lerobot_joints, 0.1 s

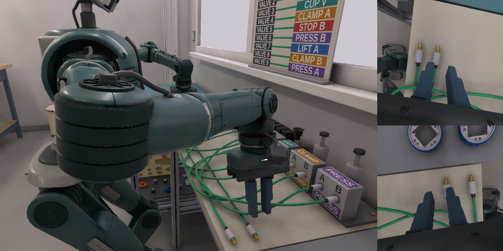R joints 85 82 -92 120 -105 90 -57, 364 -407 864, 3 -21 -98, -99 -11 -1, 20. L joints 94 61 -102 131 80 -92 158, 342 262 866, 2 20 -98, 100 -4 1, 20. Torso joints 332. Base. Camera 140 -765 1184, 20 92 -34, 98 -22 0
{"right_j1.pos": 84.7, "right_j2.pos": 82.3, "right_j3.pos": -92.3, "right_j4.pos": 120.5, "right_j5.pos": -105.0, "right_j6.pos": 89.9, "right_j7.pos": -57.1, "right_grip.pos": 18, "left_j1.pos": 93.7, "left_j2.pos": 61.3, "left_j3.pos": -102.3, "left_j4.pos": 130.7, "left_j5.pos": 80.5, "left_j6.pos": -92.4, "left_j7.pos": 157.6, "left_grip.pos": 18, "t1.pos": 331.8, "forward.pos": 0.0, "left.pos": 0.0, "turn_left.pos": 0.0}

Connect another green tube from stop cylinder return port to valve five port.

{"right_j1.pos": 83.9, "right_j2.pos": 83.1, "right_j3.pos": -92.5, "right_j4.pos": 121.5, "right_j5.pos": -105.2, "right_j6.pos": 90.0, "right_j7.pos": -52.2, "right_grip.pos": 18, "left_j1.pos": 92.7, "left_j2.pos": 63.0, "left_j3.pos": -102.9, "left_j4.pos": 131.0, "left_j5.pos": 79.3, "left_j6.pos": -92.4, "left_j7.pos": 159.9, "left_grip.pos": 18, "t1.pos": 331.8, "forward.pos": 0.2, "left.pos": 0.0, "turn_left.pos": 0.0}
